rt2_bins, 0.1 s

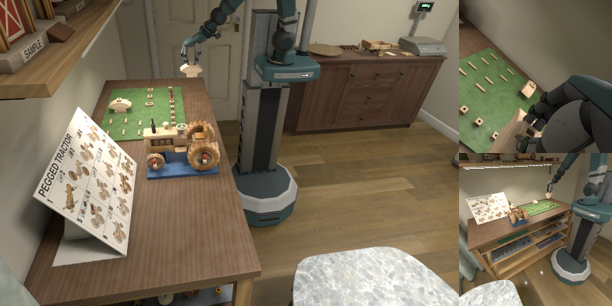R 70 -457 1106, 0 -9 -100, -1 -100 9, 16, tips 16 30 124, 24 61 126, 7 62 125. Base. Camera 1418 -560 1560, -78 18 -59, 20 98 4

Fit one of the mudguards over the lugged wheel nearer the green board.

0 128 128 128 128 128 128 251 128 128 128 128 128 128 128 128 128 152 128 128
